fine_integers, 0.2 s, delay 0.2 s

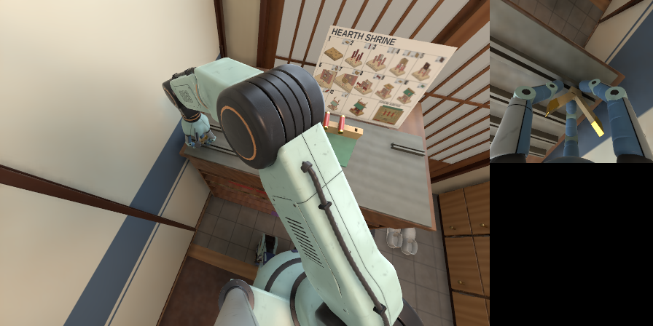R 335 500 41, -1 0 -100, 0 100 0, 30, tips 0 -23 147, 19 12 147, -21 12 147. Base. Camera 30 228 641, 40 12 -91, 30 -95 0
33502,49962,4097,-8,-31326,52,3007,0,-2261,14678,1944,1171,14691,-2058,1196,14711,0,0,0

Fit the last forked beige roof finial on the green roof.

33555,50030,3967,-16,-31344,-3,2540,0,-2332,14686,1644,971,14791,-1758,996,14811,-5,20,0
